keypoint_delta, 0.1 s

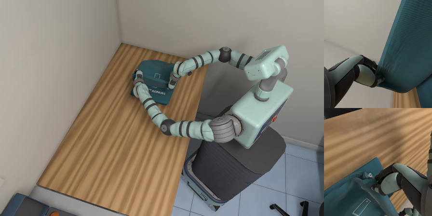R 108 1120 937, -16 72 67, -31 61 -73, 3, tips 12 31 104, 18 47 105, 3 48 105. L -115 1122 1004, -38 70 61, -13 61 -78, 2, tips 14 -34 103, 19 -49 105, 3 -48 106. Base. Camera 2061, 4 83 55, 100 -5 0

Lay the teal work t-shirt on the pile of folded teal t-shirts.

R501517499497502498500497504t504531483i498480489m500490495 L501516499500496504499502497t503473485i497521490m501511494 B500500500
